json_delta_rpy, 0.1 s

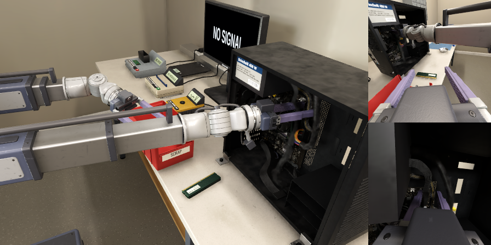R 957 -336 258, 97 -24 5, -24 -97 0, 36. L 597 -112 183, 44 -86 -27, -89 -46 0, 80. Camera 396 -778 622, 36 77 -53, 90 -43 -1

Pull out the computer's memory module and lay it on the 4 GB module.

{"right": {"position": {"x": -7.4, "y": 2.4, "z": 1.2}}, "left": {"position": {"x": -0.5, "y": 0.0, "z": 0.1}}}
